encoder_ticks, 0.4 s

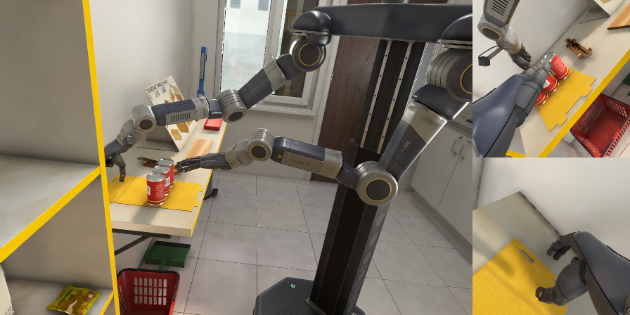R joints 43 52 -50 41 19 -48 26, 632 -490 877, -2 -5 -100, 85 -52 0, 58, tips 15 10 125, 24 84 126, 6 83 125, -10 40 66, -22 39 59. L joints -44 26 -6 71 18 -48 -20, 413 -247 915, 11 -23 -97, -42 87 -25, 29, tips 55 -104 74, 27 -144 97, 4 -153 102, -18 -145 97, -39 -120 88. Torso joints 688. Camera 870 406 1348, -60 -70 -39, -78 62 9
2539,2636,1480,2512,2263,1500,2343,58,15,10,125,24,84,126,6,83,125,-10,40,66,-22,39,59,1545,2343,1984,2860,2254,1507,1822,29,55,-104,74,27,-144,97,4,-153,102,-18,-145,97,-39,-120,88,688

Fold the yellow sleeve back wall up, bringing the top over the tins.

2539,2636,1479,2512,2263,1500,2343,58,15,10,125,24,83,126,6,83,125,-10,40,66,-21,39,59,1537,2370,1974,2811,2284,1530,1794,29,55,-105,74,27,-144,97,5,-153,102,-18,-145,98,-40,-123,85,689
